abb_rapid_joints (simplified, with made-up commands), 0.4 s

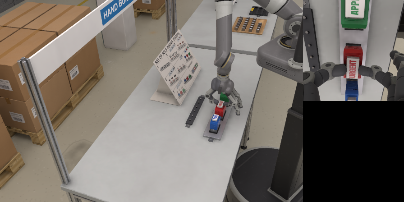R joints -28 50 40 132 -89 36 -80, 211 336 941, 1 -2 -100, -90 -44 0, 23, tips 0 -26 153, 30 95 176, 0 20 154, -30 94 176. Torso joints 944. Base. Camera -641 1436 2028, 64 -48 -60, -64 -76 -7
MoveAbsJ [-28.1,50.2,40.3,132.1,-89.0,36.4,-80.4], v10, fine, tool0;
g_MoveTo 23.1;
Set_thumb [0.0,-26.4,152.7];
Set_index [30.3,94.5,176.1];
Set_middle [0.0,20.0,154.0];
Set_ring [-30.3,94.1,175.9];
Set_torso [943.8];
Set_base [0.0,0.0,0.0];

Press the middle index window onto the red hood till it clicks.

MoveAbsJ [-28.0,50.5,40.1,131.9,-89.1,36.2,-80.5], v10, fine, tool0;
g_MoveTo 28.3;
Set_thumb [0.0,-27.5,153.4];
Set_index [30.3,96.5,175.1];
Set_middle [0.0,22.8,155.7];
Set_ring [-30.3,96.1,175.0];
